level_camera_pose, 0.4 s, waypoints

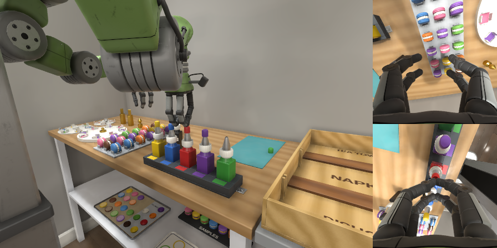R -22 143 580, 0 100 1, -43 1 -90, 0, tips 19 -2 145, 18 8 145, -18 5 147, -18 -5 147. L -206 124 882, 0 100 0, -58 0 81, 52, tips 19 34 146, 18 -34 146, -18 -34 146, -18 34 146. Base. Camera 1170, -1 25 97, 100 4 0
R494536395500600501457501410000t500500500i500500500m500500500r500500500 L448531470500600500442500581052t500500500i500500500m500500500r500500500 B500500500

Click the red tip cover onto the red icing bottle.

R494540394499600501457500410000t500536471i500451455m500449448r500551448 L449531471500600500442500581053t500501500r500501500
